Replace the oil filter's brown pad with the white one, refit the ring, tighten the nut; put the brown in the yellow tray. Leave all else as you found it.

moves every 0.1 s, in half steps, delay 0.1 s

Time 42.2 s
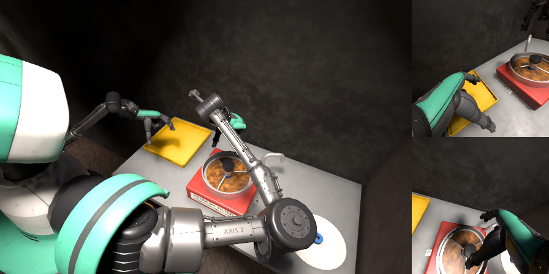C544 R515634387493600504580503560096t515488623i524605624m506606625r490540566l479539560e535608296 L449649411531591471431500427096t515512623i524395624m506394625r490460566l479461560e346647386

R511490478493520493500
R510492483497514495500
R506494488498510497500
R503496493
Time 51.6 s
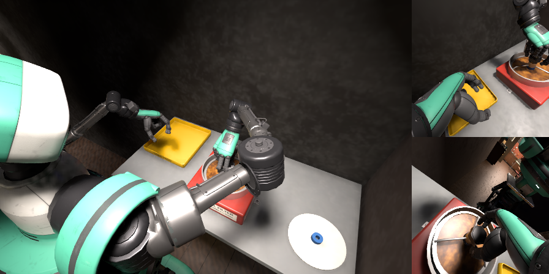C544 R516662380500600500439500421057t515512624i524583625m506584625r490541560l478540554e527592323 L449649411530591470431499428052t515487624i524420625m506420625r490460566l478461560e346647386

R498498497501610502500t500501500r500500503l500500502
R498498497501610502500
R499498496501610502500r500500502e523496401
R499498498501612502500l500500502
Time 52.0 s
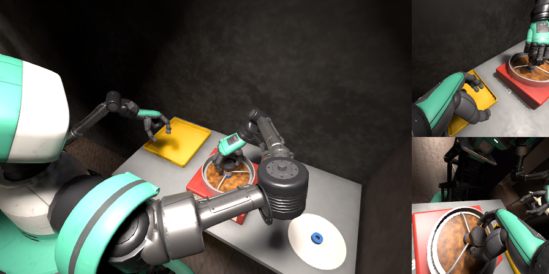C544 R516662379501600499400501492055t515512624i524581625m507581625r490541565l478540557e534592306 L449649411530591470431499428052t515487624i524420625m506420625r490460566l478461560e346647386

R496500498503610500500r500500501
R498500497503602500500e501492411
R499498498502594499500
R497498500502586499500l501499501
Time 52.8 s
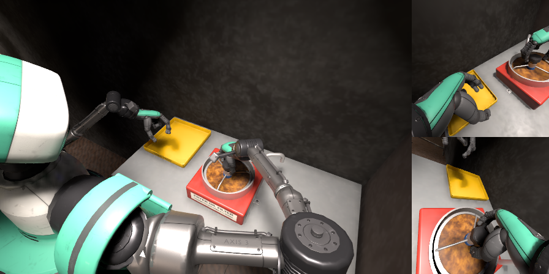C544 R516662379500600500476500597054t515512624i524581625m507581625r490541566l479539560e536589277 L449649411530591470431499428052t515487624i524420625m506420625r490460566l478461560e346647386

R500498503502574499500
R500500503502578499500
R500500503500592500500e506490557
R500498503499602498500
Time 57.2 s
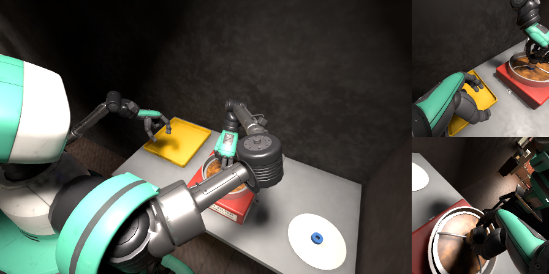C544 R517662380499600501477501403038t517521624i525573625m505574625r490543556l478542551e525590326 L449649411530591470431499428052t515487624i524420625m506420625r490460566l478461560e346647387

R497498502499474498500t498533489m501484495
hold
hold
Rt498525493i497487497m500487496
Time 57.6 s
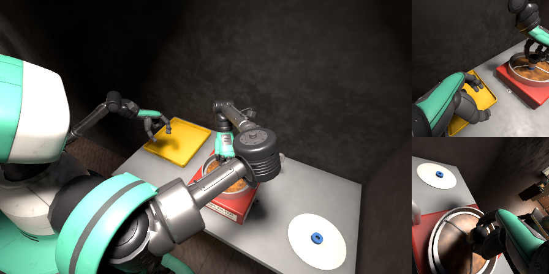C544 R517662380499600500507500400038t517521624i525574625m506575626r490543556l478542551e524589328 L449649411530591470431499428052t515487624i524420625m506420625r490460566l478461560e346647386

R497500500t499509498i499496499m500495499
Rt500499500i500501500m499500500
R497498500499504498500t500499500i500501500m500501500
R500498500499520498500t500499500i500502500m500502500
R500500500500542497500t500498500i500502500m500502500
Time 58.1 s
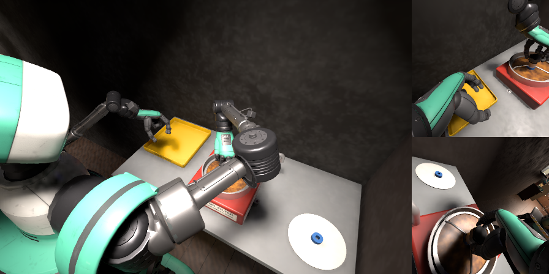C544 R516662380499600500504500400043t517518624i525576625m506576626r490543556l478542551e524589328 L449649411530591470431499428052t515487624i524420625m506420625r490460566l478461560e346647386

R500500497502574499500t500494500i500505500m500505500r500499501l500499501e510508486
R502500496500600500500t499493500i499506500m500506500r500497503l501498503
R502498496500612500500i499504500m501503499r500498506l501498505e524512461
R500500497500614500500t499498500i499501500r500499504
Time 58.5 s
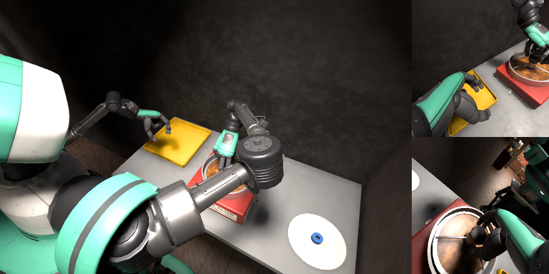C544 R516662379500600500447500415054t517513624i525581625m506582626r490540558l478540553e526591325 L449649411530591470431499428052t515487624i524420625m506420625r490460566l478461560e346647386

R499500496500614500500t499500500r500500503e533504428
R499500496501614502500r500501504l500500502
R499498496501614502500e529500399
R498498497501616502500l500500502
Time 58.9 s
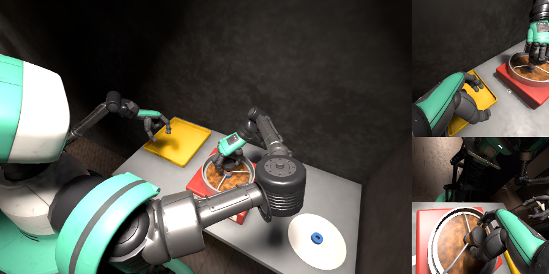C544 R516662379500600500401500485055t516512624i524581625m507581625r490541563l479539557e533592310 L449649411530591470431499428052t515487624i524420625m506420625r490460566l478461560e346647386

R499498498502616499500r500500502l500500502e514492390
R499498498502612499500
R497498500503602500500r500499501
R497500500503592500500e496492432
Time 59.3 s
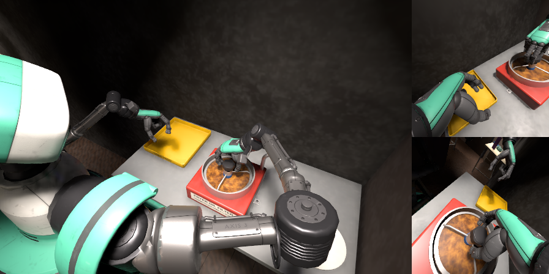C544 R516662379500600499429501570055t516512624i524581625m507581625r490541566l478539559e537591284 L449649411530591470431499428052t515487624i524420625m506420625r490460566l478461560e346647386

R497500500502584499500l501500501
R497498502502578499500
R497498502502572499500
R498500501500572500500e499518484 Le500502500
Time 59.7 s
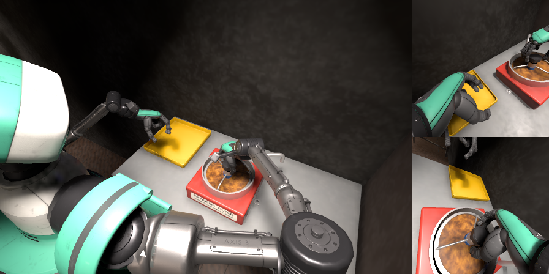C544 R516662379500600499474501597055t516512624i524581625m507581625r490540566l479539560e536590277 L449649411530591470431499428052t515487624i524420625m506420625r490460566l478461560e346647386

R498500501500576500500
R501498502502582499500
R501496504503588498500
R500500503502600499500
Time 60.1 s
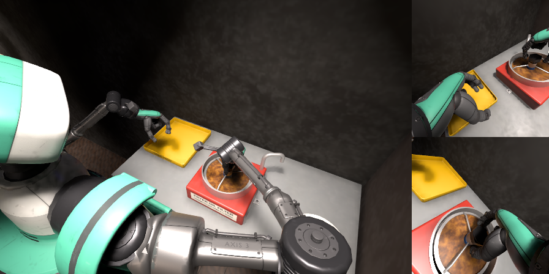C544 R516662379499600500540500592055t516512624i524581625m507581625r490540566l479539560e537592279 L449649411530591470431499428052t515487624i524420625m506420625r490460566l478461560e346647386

R500498503500610500500
R501498504499614498500e499496613
R501500504497614500500
R500500503497614500500e479504617
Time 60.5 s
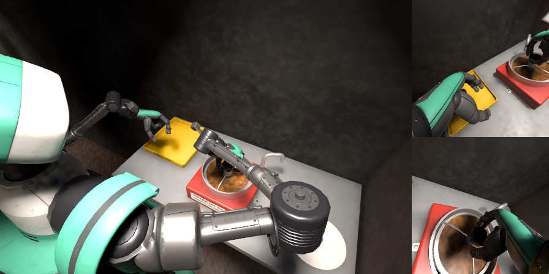C544 R516662380499600501595501532055t516512624i524581625m507581625r490540566l479539560e536593300 L449649411530591470431499428052t515487624i524420625m506420625r490460566l478461560e346647386

R500500500497616500500
R499500498497614500500e469500592
R499500498496598501500t499505500i499495500m500496500e470474575
R499496498497562500500t499510500i499490500m500490500
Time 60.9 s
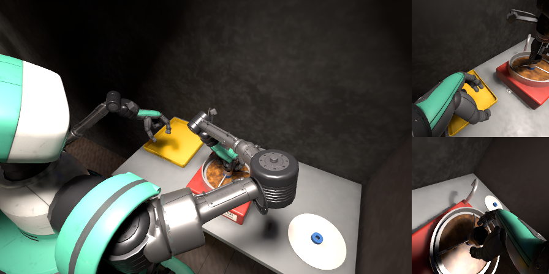C544 R516662380500600501588501453053t515513624i524581625m507581625r490540566l479539560e530591319 L449649411530591470431500428052t515487624i524420625m506420625r490460566l478461560e346647386

R499496498497530500500t500512500i500488500m500488500e489488522
Rt500502500i500499500m499500500
R497500500498500501500t501512498i499495499m499495498r500500498l500500498
R497500500498492501500t503530491i498488497m499488495r500500497e498488501
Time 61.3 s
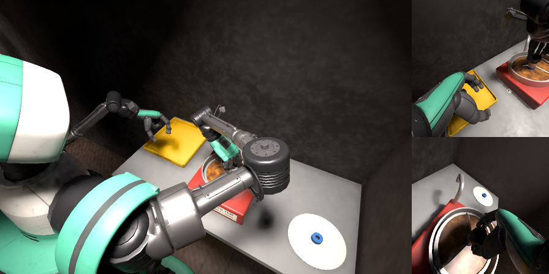C544 R516662380500600500581500442042t515519624i524575626m506576625r490540566l479539559e528590321 L449649411530591470431499428052t515487624i524420625m506420625r490460566l478461560e346647386

R498500501500472500500t504541484i498480494m500480493l500500497e503482490
R499498498500430500500r500500497l501500497
R499498498500396500500t504541483i498475493m500476492r500500497
R499498498500384500500t504537486i497478494m499478493l501501498
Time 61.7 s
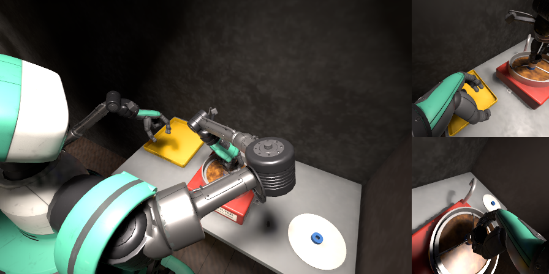C544 R516662380500600500597500475038t515522624i524574625m507576625r490540562l479539556e530587318 L449649411530591470431499428052t515487624i524420625m506420625r490460566l478461560e346647386

R499498498500382500500t505540483i497477494m499477492r500500497l500500498
R499498498500382500500t504539485i497479495m499478493l500500498e523500386
R499498498500384500500t504537486i498480495m500480494r500501497l500500498
R499500498500386500500t503535487i497482495m499482494l500501498
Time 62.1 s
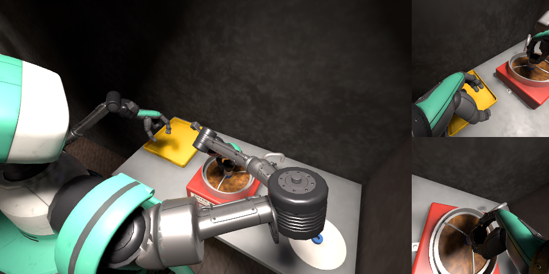C544 R516662379500600499574501567038t515521624i525573625m506575625r490540559l479540553e537587291 L449649411530591470431499428052t515487624i524420625m506420625r490460566l478461560e346647386

R500500497503392500500t503532489i497484496m499483495r500501498e499512408
R500500497501408502500t503530490i498485496m499484495r500501498l500501499
R500500497500420500500t503529491m500485495l500501499
R500500497501426502500t502528492r499501499
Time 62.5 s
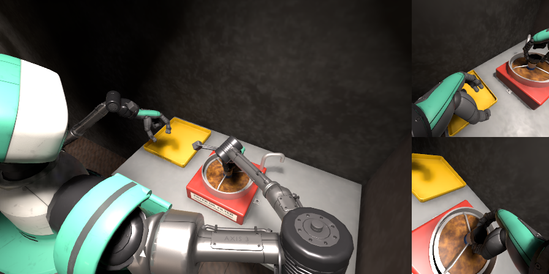C544 R515662379500600499518501598038t515521624i524573625m505575625r490541557l479541552e537588279 L449649411530591470431500428052t515487624i524420625m506420625r490460566l478461560e346647386

R502500499500428503500t502528491r499502499l500501499
R502500499500430500500t503529491
R499500498500430500500t503531490i498484496m500484495
R502500499500424500500t503534489i497483496m500483495
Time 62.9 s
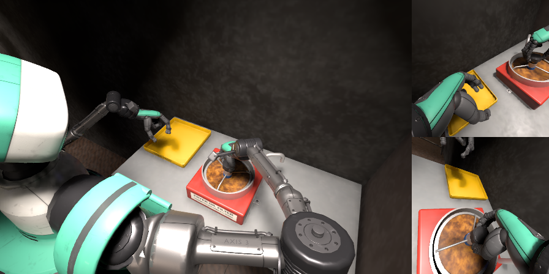C544 R516662379500600499460501592038t515521624i524573625m506575625r490543556l478542551e536589278 L449649411530591470431499428052t515487624i524420625m506420625r490460566l478461560e346647386

R500500500500414500500t503535488i497482496
R500500500501408502500m500482494
R500500500500398503500
R501500502500386500500
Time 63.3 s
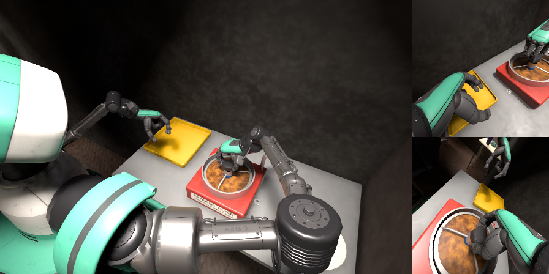C544 R516662379500600500416500555038t515521624i523573625m506574625r490543556l478542551e537591286 L449649411530591470431500428052t515487624i524420625m506420625r490460566l478461560e346647386

R501500502499380498500e487504614
R500500503499380498500t502534489i499483496m500483495
R500498503499380498500e471500608
R500498503499380498500
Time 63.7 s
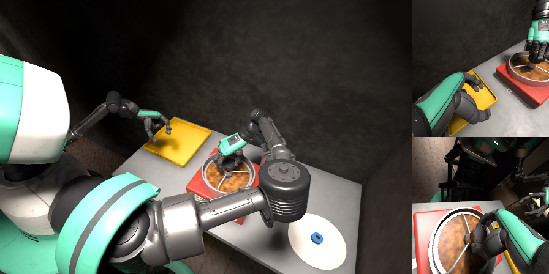C544 R517661379500600501405500470038t516521624i524573626m506574625r490543556l478542551e534592308 L449649411530591470431499428052t515487624i524420625m506420625r490460566l478461560e346648386

R500500503499380498500t501532489i498484496m500485495e464492581
R498500504498380497500t500531490
R497500502498380497500i497485496e473486548
R497498502498386497500
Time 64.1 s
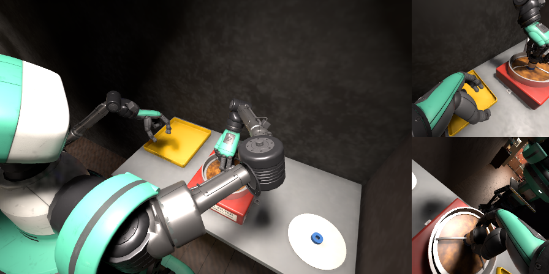C544 R517661379499600501474500403038t516520624i524573625m507574625r490543556l478542551e525590326 L449649411530591470431499428052t515487624i524420625m506420625r490460566l478461560e346647386

R497498502498426497500t500530490m499486495
R497498502500470497500t500531490
hold
R497498500t500533489i498483496m500484495
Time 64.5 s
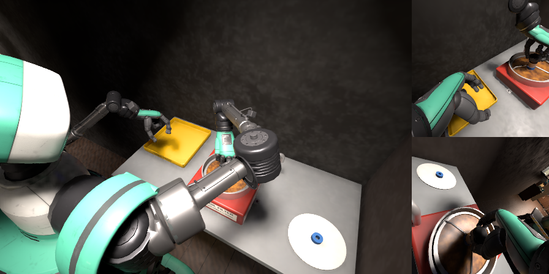C544 R517661380499600500507500400038t516521624i524573625m506575625r490543556l478542551e525589327 L449649411530591470431499428052t515487624i524420625m506420625r490460566l478461560e346647386

Rt500534489i498482496m500483495
R497498500499500498500t500528492i498485497m500486496
Rt500511498i499494499m500495499
Rt500499500i500501500m499500500
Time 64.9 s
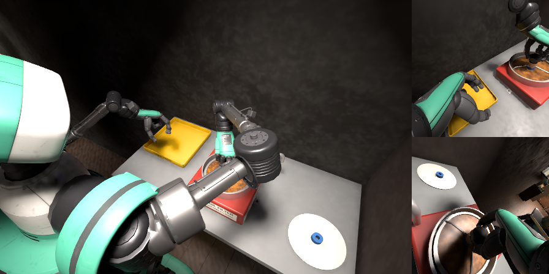C544 R517661380499600500507500400038t516521624i524573626m506575625r490543556l478542551e524589327 L449649411530591470431499428052t515487624i524420625m506420625r490460566l478461560e346647386

Rt500499500m500501500
R498500501500504497500t500499500i500502500m500502500
R500500500500518497500t499499500i499502500m500502500e500500500
R502498499499538498500t499495500i499505500m500505500r500500501l500500501
